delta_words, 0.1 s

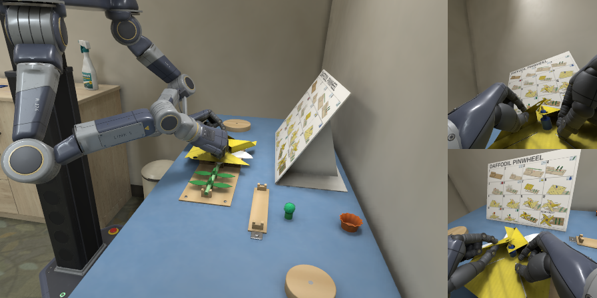R -15 354 828, 6 74 67, 100 -1 -8, 0, tips 15 36 124, 16 58 125, 7 43 74, -9 40 66, -22 39 59. L 4 330 902, 82 54 -20, -57 76 -31, 0, tips 16 -41 123, 17 -53 124, 6 -45 63, -10 -43 56, -22 -42 51. Base. Camera 1182, 1 39 92, 100 -3 0

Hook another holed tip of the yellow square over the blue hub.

R right 1 down 4 away 1 tipaway 0t496501499i499502500m500500500r500500500l500500500 L down 1 near 1 tipleft 1t500494498i501507498m500500500r500500500l501501500 B500500500
